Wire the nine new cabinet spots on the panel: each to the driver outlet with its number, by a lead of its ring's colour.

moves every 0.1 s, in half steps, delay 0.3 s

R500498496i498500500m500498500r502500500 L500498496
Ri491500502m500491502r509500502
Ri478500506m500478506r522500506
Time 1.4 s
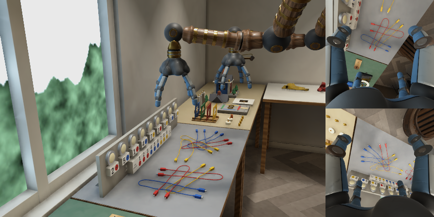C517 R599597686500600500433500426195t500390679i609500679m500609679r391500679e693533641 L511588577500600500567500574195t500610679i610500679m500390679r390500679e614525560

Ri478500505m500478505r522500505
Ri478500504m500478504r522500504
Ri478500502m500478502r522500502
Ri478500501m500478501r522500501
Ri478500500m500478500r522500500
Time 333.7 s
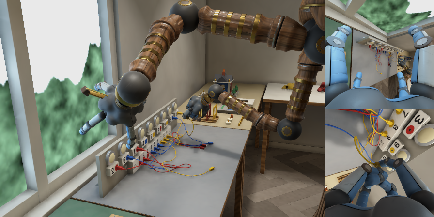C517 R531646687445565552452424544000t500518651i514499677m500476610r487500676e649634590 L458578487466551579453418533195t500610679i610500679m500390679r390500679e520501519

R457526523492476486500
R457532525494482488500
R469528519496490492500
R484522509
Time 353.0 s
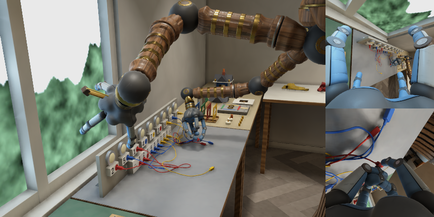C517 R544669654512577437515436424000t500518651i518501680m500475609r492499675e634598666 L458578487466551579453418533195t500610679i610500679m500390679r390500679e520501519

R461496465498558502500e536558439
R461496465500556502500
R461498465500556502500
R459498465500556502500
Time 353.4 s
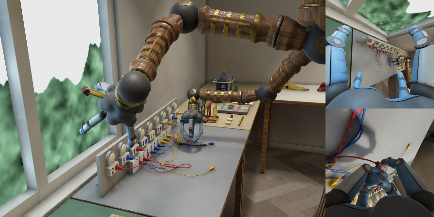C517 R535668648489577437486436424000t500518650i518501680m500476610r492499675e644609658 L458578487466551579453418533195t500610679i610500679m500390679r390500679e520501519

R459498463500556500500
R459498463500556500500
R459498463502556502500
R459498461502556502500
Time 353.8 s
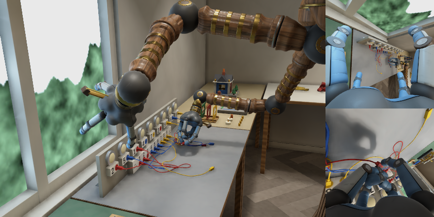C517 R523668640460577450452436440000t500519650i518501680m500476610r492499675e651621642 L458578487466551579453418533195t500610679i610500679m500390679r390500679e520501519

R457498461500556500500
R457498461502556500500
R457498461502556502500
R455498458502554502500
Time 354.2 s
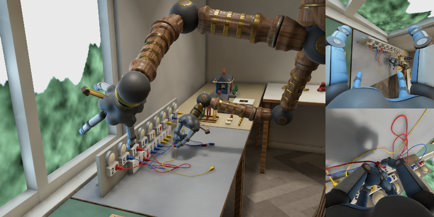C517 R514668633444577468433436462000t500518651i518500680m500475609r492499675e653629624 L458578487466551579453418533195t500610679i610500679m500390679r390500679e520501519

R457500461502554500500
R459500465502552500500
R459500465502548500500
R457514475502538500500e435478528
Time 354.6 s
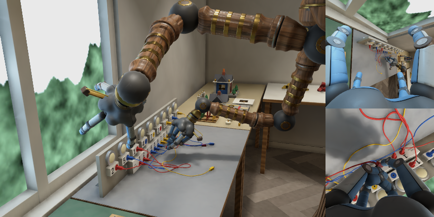C517 R503667625436577497423436497000t500518650i518500680m500476610r491499675e650631613 L458578487466551579453418533195t500610679i610500679m500390679r390500679e520501519

R454538492502526502500
R464544503500514502500
R482534503
R496520502
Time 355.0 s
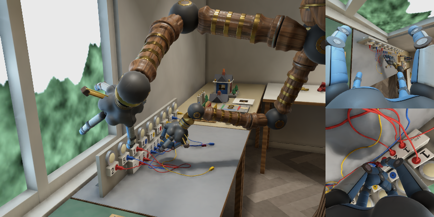C517 R493669619439577520427436524000t500519650i518500680m500476610r491499675e639628616 L458578487466551579453418533195t500610679i610500679m500390679r390500679e520501519

R502512500
hold
R502502502
hold
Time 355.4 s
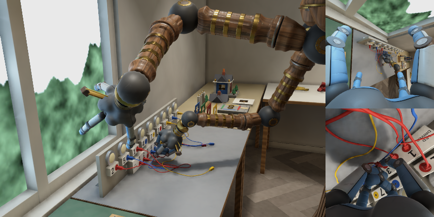C517 R487676619440576524429435529000t500518651i518500680m500475609r491499675e633626617 L458579487466551579453418533195t500610679i610500679m500390679r390500679e520501519

hold
hold
hold
hold
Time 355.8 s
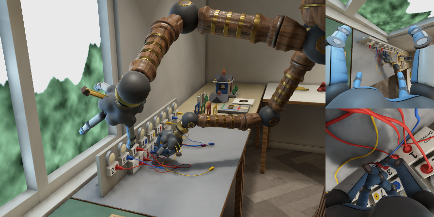C517 R487677620440576524429435528000t500518650i518500680m500476610r491499675e633626617 L458578487466551579453418533195t500610679i610500679m500390679r390500679e520501519

hold
R504500502
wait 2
R502498500500500498500
R496496506496502490500
R490496512493504484500
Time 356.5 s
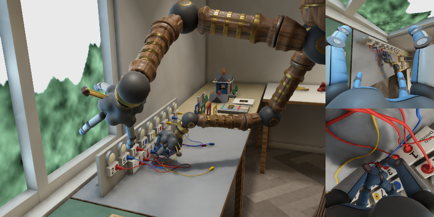C517 R487678620440576524429435528000t500518651i518500680m500475609r491499675e634626617 L458578487466551579453418533195t500610679i610500679m500390679r390500679e520501519

R484496513
R480498511498500496500
R482496507
R486494508
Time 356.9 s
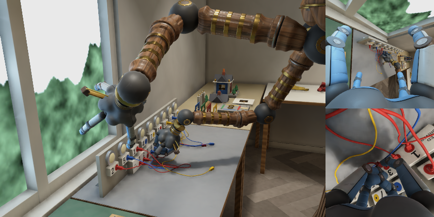C517 R486677621446581523425442532000t500518650i518500680m500476610r491499675e628623620 L458578487466551579453418533195t500610679i610500679m500390679r390500679e520501519

R488498508
R488498506
R490500506
R490500508
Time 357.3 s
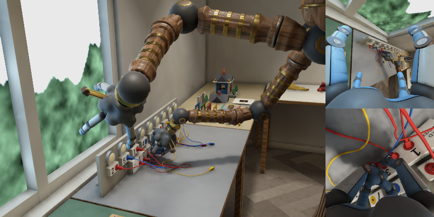C517 R481677623447582522424443532000t500519650i518500680m500476610r491499675e623620623 L458578487466551579453418533195t500610679i610500679m500390679r390500679e520501519

hold
hold
hold
hold
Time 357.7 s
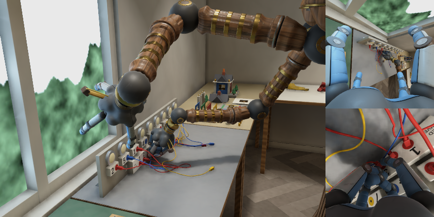C517 R479677624447582522424443532000t500518651i518497679m500475609r491496674e620619624 L458578487466551579453418533195t500610679i610500679m500390679r390500679e520501519

Rt500505495i504500500r493500501
Ri506500500r491500501
Ri507500500r491500501
Ri505501501r491500501
Rt500504496i501502500r491502502
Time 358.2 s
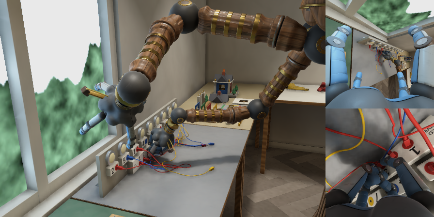C517 R479677624447582522424443532000t500518650i519496679m500476610r489496674e620619624 L458578487466551579453418533195t500610679i610500679m500390679r390500679e520501519

Ri499502500r495503503
Rt500504497i498502500r497503504
Rt500504497r500504503
Rt500504498r500503503
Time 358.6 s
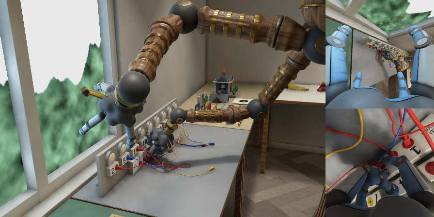C517 R479678624447582522424443532000t500519650i524498679m500476610r478497676e620618624 L458578487466551579453418533195t500610679i610500679m500390679r390500679e520501519

hold
Rr500499500
Rt500505493r500497498
Rr499496498
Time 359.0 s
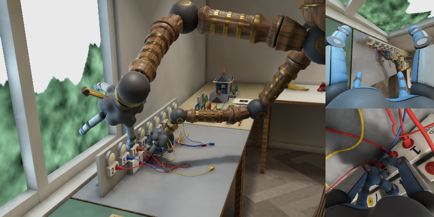C517 R479678624447582522424443532000t500518653i522499679m500476610r478502680e620618624 L458578487466551579453418533195t500610679i610500679m500390679r390500679e520501519

R512504496502498506500r499498499
R524510493504498510500e534520491
R530514491504498510500r497499501
R528514493504498510500r496498502
R518508497r494497503
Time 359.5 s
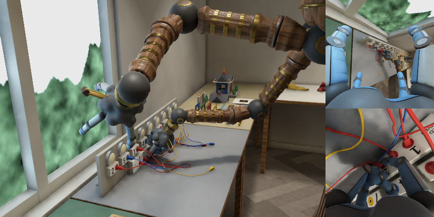C517 R479678624447582522425442531000t500519651i522499679m500476610r478499678e622620623 L458578487466551579453418533195t500610679i610500679m500390679r390500679e520501519

Rt500504497r498500501
Rt500504497r501500500
Rt500504498r502501500
Rr503502499
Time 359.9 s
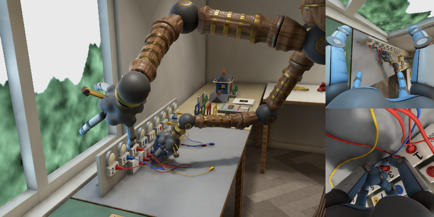C517 R484680622441577523428436528000t500518651i522500679m500476610r477499678e630624620 L458578487466551579453418533195t500610679i610500679m500390679r390500679e520501519

Ri489500498r510501499
Rt500505493i481500489r518500490
Ri481500489r519500489
Rt500505493i482500488r518500488
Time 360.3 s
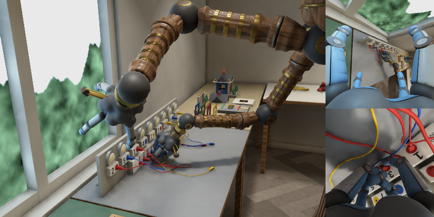C517 R484680622440577524429436528000t500518653i522500679m500476610r477499679e630624620 L458578487466551579453418533195t500610679i610500679m500390679r390500679e520501519

Ri483502488r517501488
Rr517501488
Rt500504496i484503488
Rt500504497
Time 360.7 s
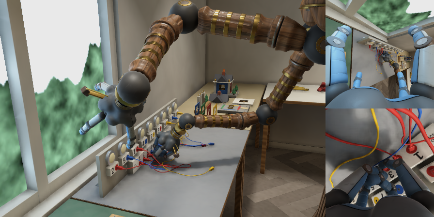C517 R484680622440577524429436528000t500519651i509499673m500476610r490500674e630624620 L458578487466551579453418533195t500610679i610500679m500390679r390500679e520501519

hold
hold
R494496500500500502500
R486492498
R480492503
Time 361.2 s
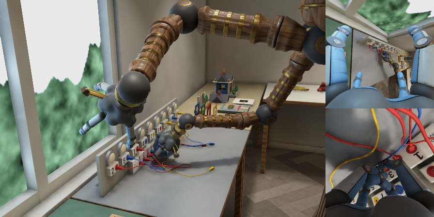C517 R484681622441577524429436528000t500518652i508499673m500476609r490500673e630624620 L458578487466551579453418533195t500610679i610500679m500390679r390500679e520501519

R476492509t500505494
R472492513t500505494i486506490r514506491
R472490513i485508489r515507490
R471492515r515510491
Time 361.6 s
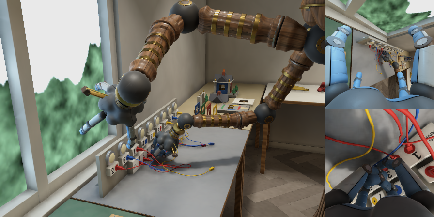C517 R482680622440577524429436529000t500518652i508495672m500476610r492494671e628623620 L458578487466551579453418533195t500610679i610500679m500390679r390500679e520501519

R471494515
R473494515t500504496
R475496515
R475494517
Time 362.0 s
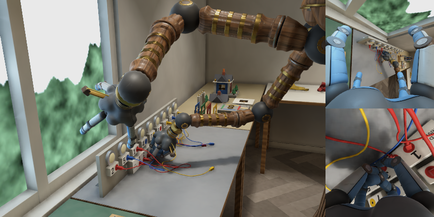C517 R480680622441577523428437529000t500519650i508489671m500476610r491486670e625622622 L458578487466551579453418533195t500610679i610500679m500390679r390500679e520501519

R475492517
Rt500504498
R481486517t500504498
R492488514
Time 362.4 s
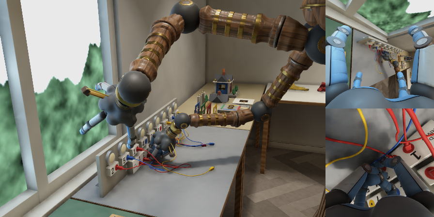C517 R479680622441578523428437529000t500518651i505487667m500476609r491484670e624621622 L458578487466551579453418533195t500610679i610500679m500390679r390500679e520502519

R504490510t500505494
R512494504t500505493
R514494502
R510492504
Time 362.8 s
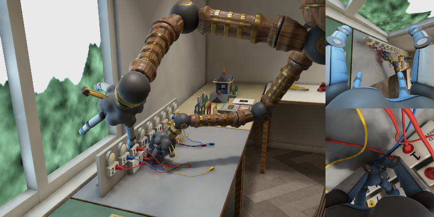C517 R480681622441577523428436529000t500518653i505489668m500477610r491486671e624621622 L458578487466551579453418533195t500610679i610500679m500390679r390500679e520501519

hold
hold
hold
Rt500504497i509500501r491500501
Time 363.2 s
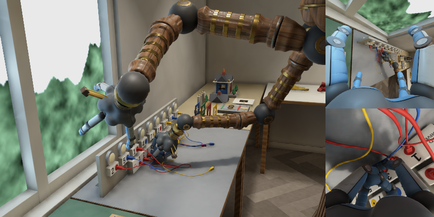C517 R482681621440577523429436528000t500519650i505497669m500476610r492494672e628624620 L458579487466551579453418533195t500610679i610500679m500390679r390500679e520501519

Rr491499501
Rt500504498i509501501r491499501
Rt500504498i509503500r491501500
Rt500504497i509504500r491502500
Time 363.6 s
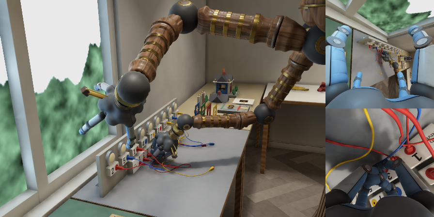C517 R482681622440577523429436528000t500518652i508496669m500476609r490494671e628624620 L458578487466551579453418533195t500610679i610500679m500390679r390500679e520501519

Rt500505493i511503502r490501502
Ri507501506r495503505
Rt500505493i499499503r503505502
Ri497499503r508507501
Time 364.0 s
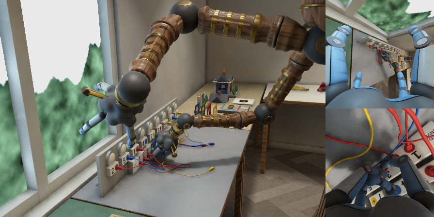C517 R482680622440576524429435528000t500517654i519500669m500477610r479495672e628623620 L458578487466551579453418533195t500610679i610500679m500390679r390500679e520501519

Ri496499502r506505501
Rt500504496i495498502r498500503
Ri497497502r495497502
R504496500t500504497i501498503
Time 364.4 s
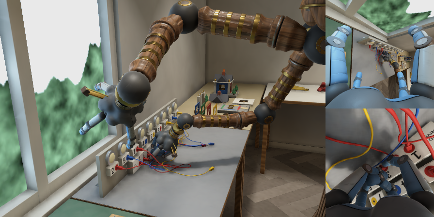C517 R482680622440576524429435528000t500519651i521500674m500476610r481501675e628624620 L458578487466551579453418533195t500610679i610500679m500390679r390500679e520501519

R514480494t500504497i504501502r496498501
R530462491500502500500t500504497i504502501e520508499
R556452492500512500500t500504498r500501501e537518483
R578454499500524500500t500504496i501501501e547524462
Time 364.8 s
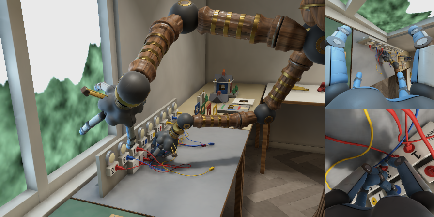C517 R482680622440576523429435528000t500518652i518497677m500476609r478499677e628624620 L458578487466551579453418533195t500610679i610500679m500390679r390500679e520501519

R578472513502540500500t500505493e535520459
R569492532502554500500i500501501e513510470
R565502540500560500500e499502482
R565502544500562498500t500504495r500501501e490498492
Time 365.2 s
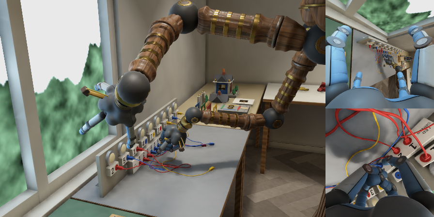C517 R493671621442577528432436535000t500517654i522499678m500477610r477499678e637628614 L458578487467551579453418533195t500610679i610500679m500390679r390500679e520501519

R567502542502560498500e482496499
R567500544502562498500t500504496
R565498546502562500500
R563498546502562500500t500504497
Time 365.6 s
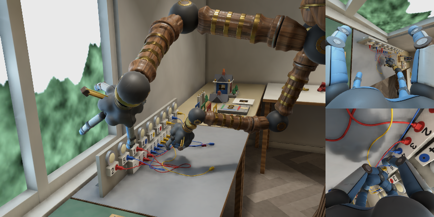C517 R510670630462577552456436563000t500519650i522500679m500476610r477500679e640630608 L458579487466551579453418533195t500610679i610500679m500390679r390500679e520501519

R565502546500562498500t500504497
R565500546500560498500t500504498
R565500546500560498500
R561500546500558498500
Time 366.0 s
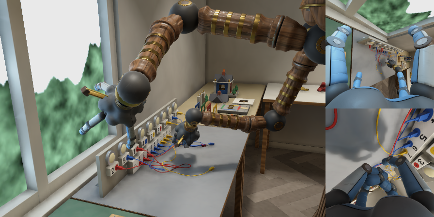C517 R525670641489576564488435575000t500518652i522500679m500476609r477500679e637629609 L458578487466551579453418533195t500610679i610500679m500390679r390500679e520501519

R547500536500546500500t500505493
R533500525500532500500
R527500521500526498500t500505493
R525498521500524498500
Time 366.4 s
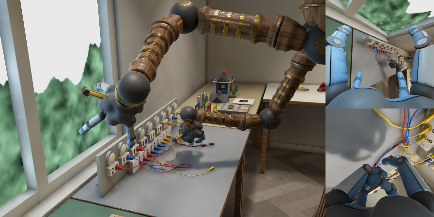C517 R539671650516577562520436574000t500518653i522500679m500477610r477500679e632627611 L458578487466551579453418533195t500610679i610500679m500390679r390500679e520501519

R523498519500522500500e484496487
R525498519500522500500t500504496e483502465
R527500519500522500500t500504497e481500461
R527500519502522500500e479498463
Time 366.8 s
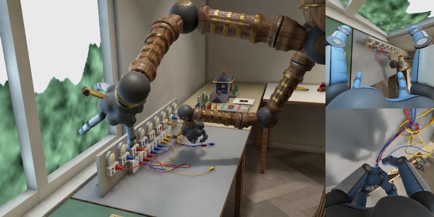C517 R545671655529576558534436568000t500519650i522500679m500476610r477500679e630626613 L458578487466551579453418533195t500610679i610500679m500390679r390500679e520501519

R527500519502522500500t500504497e477496467
R525500519500522500500t500504497e477496473
R527500523500526500500t500504498e473492475
R533500525502528500500t500504496e469490475
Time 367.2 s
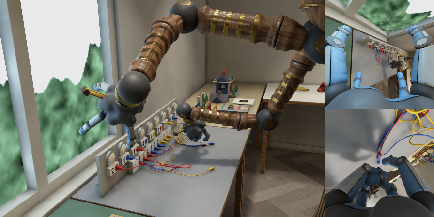C517 R551671659538577552546436561000t500518652i522500679m500476609r477500679e627626605 L458578487466551579453418533195t500610679i610500679m500390679r390500679e520501519

R535500525502530500500t500505493e469488477
R535500527500530500500e465484483
R535498527500528500500e464484487
R533500523500526500500t500504495e468484493
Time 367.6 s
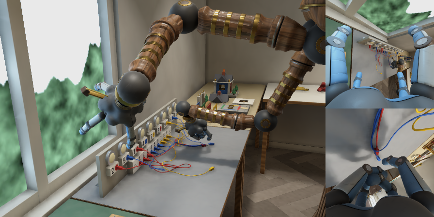C517 R557671664548577543557436551000t500518653i522500679m500477610r477500679e623625599 L458578487466551579453418533195t500610679i610500679m500390679r390500679e520501519

R522502515500518500500e476488497
R508504506t500504496
hold
R504500500t500504497
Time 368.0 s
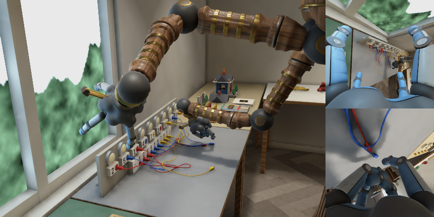C517 R564672668556577531567436538000t500519650i522500679m500476610r477500679e617623595 L458578487466551579453418533195t500610679i610500679m500390679r390500679e520501519

R504500500t500504497
Rt500504498
hold
hold
